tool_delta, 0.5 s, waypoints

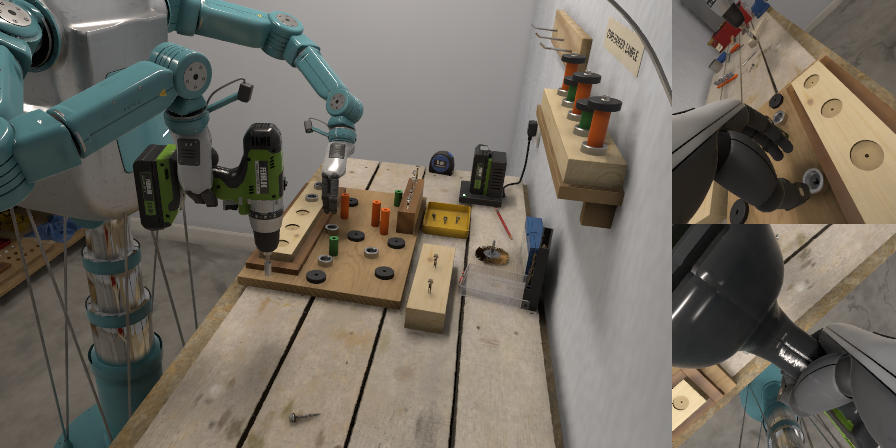R -190 391 922, 9 68 73, -9 74 -67, 0, tips 15 58 109, 21 44 88, 5 37 78. L 7 553 1240, 0 100 0, 10 0 100, 39, tips 15 -20 124, 21 -74 125, 4 -74 125. Base. Camera 648, 1 44 90, 100 -3 0

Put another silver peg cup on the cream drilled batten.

R499498496498501499500t506531472i498488487m501498490 L499500554500500500500t500500500i500500500m500500500 B500500500
